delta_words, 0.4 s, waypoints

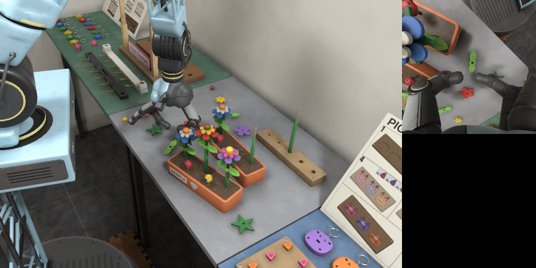R -69 715 909, -1 100 -2, -92 0 38, 22, tips 0 -24 158, 30 124 157, 0 21 161, -30 123 159. Camera 794, 1 63 78, 100 -2 0

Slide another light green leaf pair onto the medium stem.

R left 12 down 63 near 1 tipaway 1 ccw 3 open 1t500500500i500500500m500500500r500503498
